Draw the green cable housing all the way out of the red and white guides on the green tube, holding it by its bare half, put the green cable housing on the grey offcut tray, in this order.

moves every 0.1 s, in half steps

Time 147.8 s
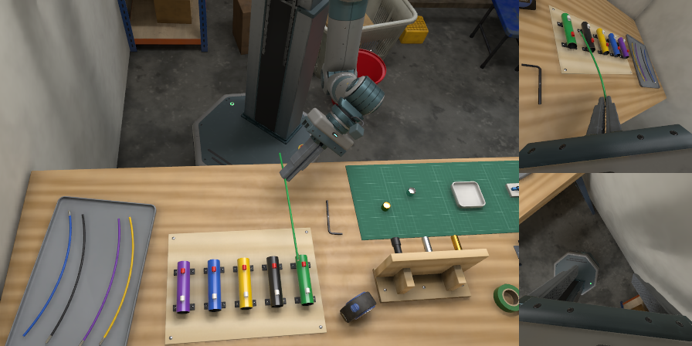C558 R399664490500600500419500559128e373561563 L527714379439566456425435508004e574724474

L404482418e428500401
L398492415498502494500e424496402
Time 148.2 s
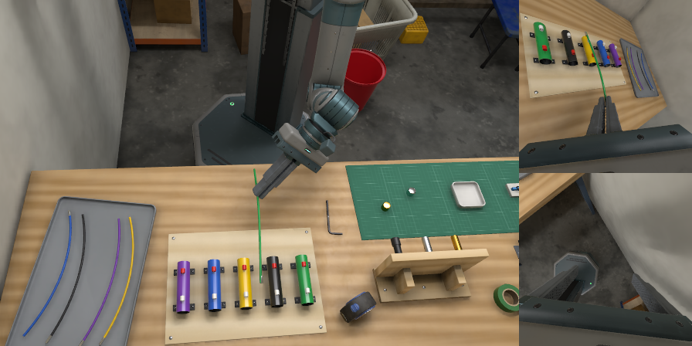C558 R398664490500600500419500559128e373561562 L510712364440567456423437510004e561723456

L389498425499504493500e459480405
L385498431498504491500e460476406
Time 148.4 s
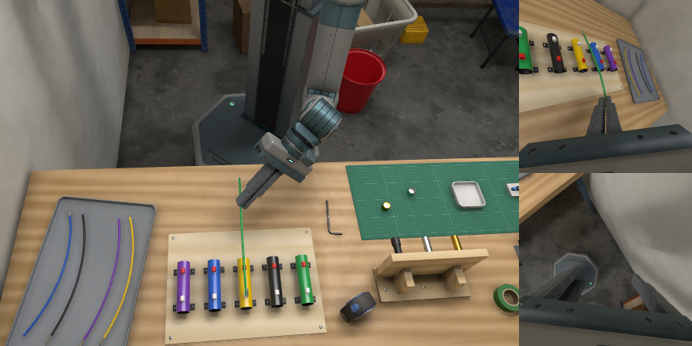C558 R399664490500600500419500559128e373561563 L500712357441568457421439511004e558721448

L383498438498504491500e466470407
L378498444498506491500e458468410
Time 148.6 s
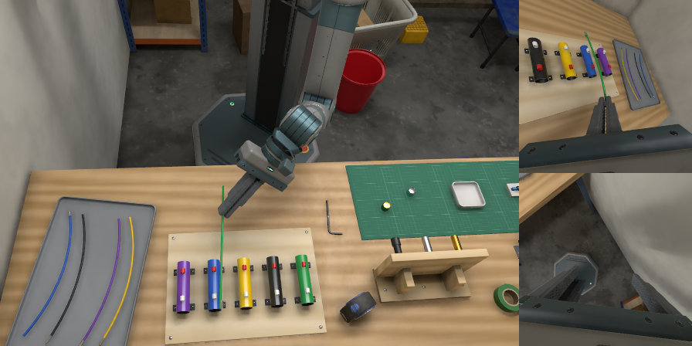C558 R399664490500600500419500559128e373561563 L490712351443570458420441512004e554719440

L376498451500506490500e469460404
L372498459500506490500e472454402
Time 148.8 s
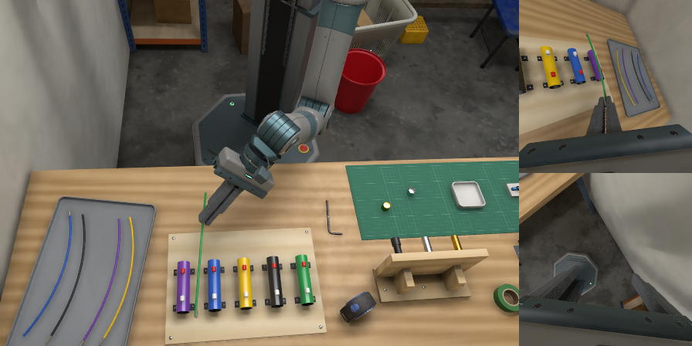C558 R399664490500600500419500559128e373561563 L479713347444572459418444513004e551716432

L372498465500504490500e474448400
L369498472499504493500e472442402
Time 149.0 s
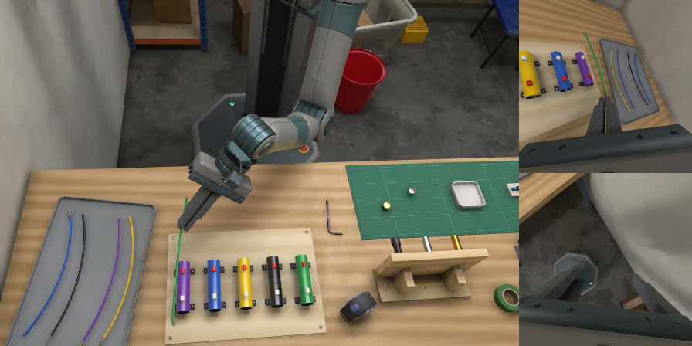C558 R399664490500600500419500559128e373561563 L468712343446574459416447514004e549712423

L367498476499506493500e467434401
L367500481502506493500e461426400
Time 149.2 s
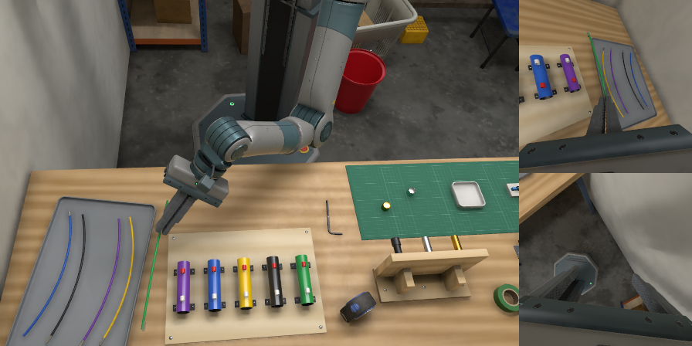C558 R399664490500600500419500559128e373561563 L456713341448575460415450515004e546706415

L368502489506504495500e451418404
L374508491507504497500e447416412
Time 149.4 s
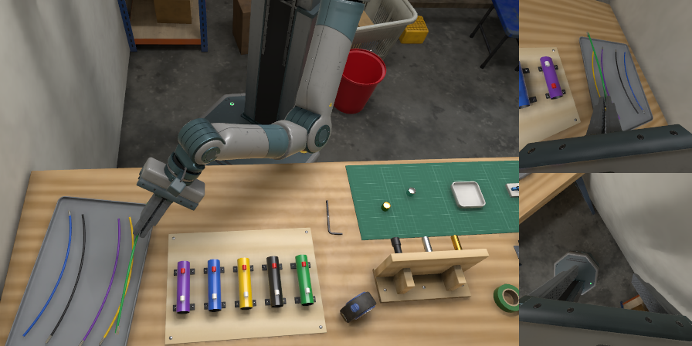C558 R399664490500600500419500559128e373561563 L444713339449577461414452516004e542700406

L384514493509502498500e437424435
L403522494507502499500e438440458
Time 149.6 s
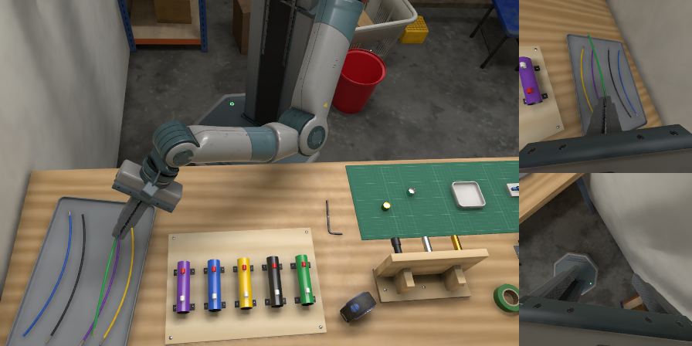C558 R399664490500600500419500559128e373561563 L434714338450579464413453516004e537693400

L419530496506502501500e447452473
L443538500e462472487
